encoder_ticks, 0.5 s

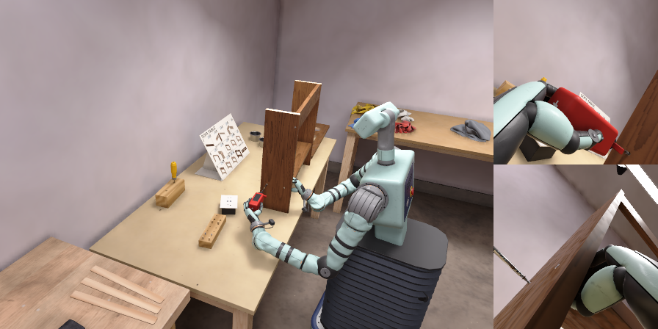R joints 36 31 -60 102 -72 -76 134, 529 -51 870, 98 18 -10, 9 2 100, 12, tips 12 27 104, 18 51 105, 1 52 105. L joints 21 13 9 89 131 -52 -4, 564 177 868, 20 -97 11, -91 -23 -34, 35, tips 23 -16 104, 16 -67 106, 3 -61 104. Torso joints 172. Base. Camera -50 1363 1787, 43 -77 -47, -86 -51 4
2456,2401,1363,3213,1228,1183,3568,12,12,27,104,18,51,105,1,52,105,2287,2196,2152,3059,3541,1451,2004,35,23,-16,104,16,-67,106,3,-61,104,172,0,0,2048

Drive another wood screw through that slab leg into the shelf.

2456,2399,1360,3216,1228,1185,3563,0,20,68,76,16,21,87,4,37,97,2288,2201,2133,3062,3545,1472,1985,20,16,-42,97,17,-59,106,4,-53,103,172,0,0,2048
